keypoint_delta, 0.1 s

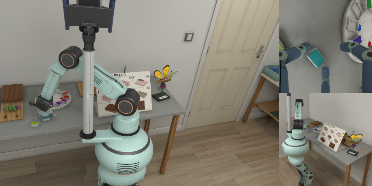R -508 1071 1306, -23 80 56, 65 -30 69, 65, tips 0 -41 147, 35 20 146, -35 20 146. Base. Camera 1113, 7 54 84, 99 -12 0

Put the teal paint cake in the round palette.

R502512502497501497503499504t500500499i500500500m500500500 B500500500
